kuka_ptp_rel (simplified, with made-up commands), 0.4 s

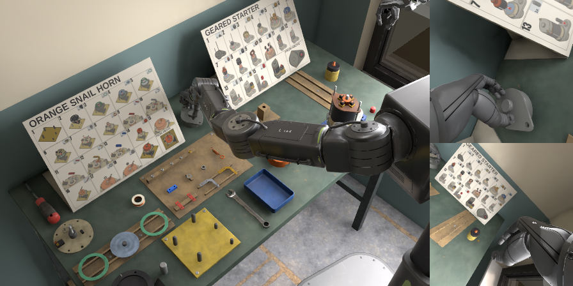R joints 123 70 -122 109 84 -52 27, 533 -308 273, 0 0 -100, 97 26 0, 8, tips 13 25 105, 13 54 105, 5 37 62, -8 34 56, -18 33 50. L joints 64 34 -74 48 59 -40 4, 700 321 42, 5 20 -98, -97 23 0, 40, tips 13 -13 105, 20 -65 106, 5 -66 105, -8 -33 55, -18 -33 50. Torso joints 768. Base. Camera -352 811 1164, 59 -32 -74, -49 -87 -1

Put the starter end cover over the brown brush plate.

R: PTP_REL {A1 -0.08, A2 -0.17, A3 0.00, A4 -0.17, A5 0.06, A6 0.06, A7 -0.01}
R: GRIP(8.1)
L: PTP_REL {A1 -0.11, A2 -0.37, A3 0.13, A4 -0.85, A5 0.33, A6 0.31, A7 -0.64}
L: GRIP(37.0)
L: SET_thumb({thumb_x 0.1, thumb_y -3.1, thumb_z -0.1})
L: SET_index({index_x -0.3, index_y 3.0, index_z 0.0})
L: SET_middle({middle_x 0.0, middle_y 2.0, middle_z 1.2})
